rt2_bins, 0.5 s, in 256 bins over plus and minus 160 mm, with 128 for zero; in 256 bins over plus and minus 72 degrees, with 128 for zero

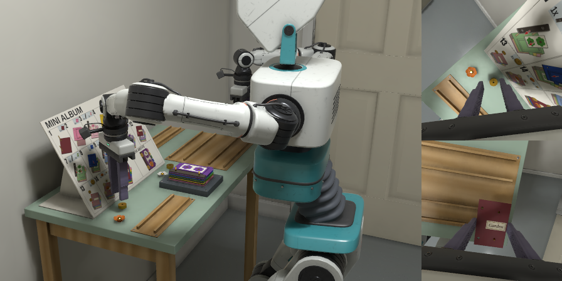R 306 -405 58, 1 0 -100, -8 -100 0, 77. L 492 207 45, 0 0 -100, 82 -58 0, 41. Base. Camera -188 1409 728, 30 -88 -36, -95 -32 0

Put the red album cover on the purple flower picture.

0 139 212 143 128 128 128 109 128 128 128 128 128 128 173 128 128 128
